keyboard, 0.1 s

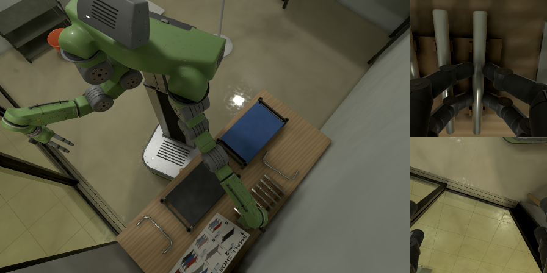R -684 1064 360, 0 100 0, 92 0 -39, 126, tips 18 -74 147, 18 74 147, -18 74 147, -18 -74 147. L 250 1282 16, 0 100 -1, -71 0 -71, 6, tips 18 11 146, 18 -12 146, -18 -12 145, -18 11 145. Base. Camera 1303, 3 94 35, 100 -3 0

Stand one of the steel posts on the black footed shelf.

L> a1 r14 w2 k1 x6
